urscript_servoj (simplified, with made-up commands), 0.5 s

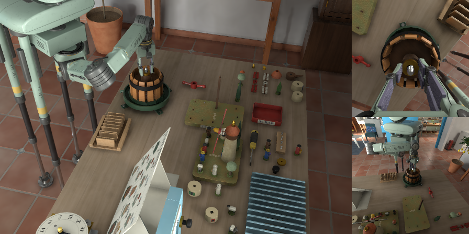R joints 20 112 -66 126 -58 95 143, 439 261 178, 0 0 -100, -51 -86 -1, 36. Torso joints 608. Base. Camera 1572 -804 1251, -49 56 -66, 74 67 2
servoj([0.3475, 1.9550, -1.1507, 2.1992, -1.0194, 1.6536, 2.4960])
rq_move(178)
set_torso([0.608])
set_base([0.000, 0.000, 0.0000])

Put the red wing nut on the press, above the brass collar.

servoj([0.3456, 1.9549, -1.1527, 2.1964, -1.0209, 1.6540, 2.4946])
rq_move(145)
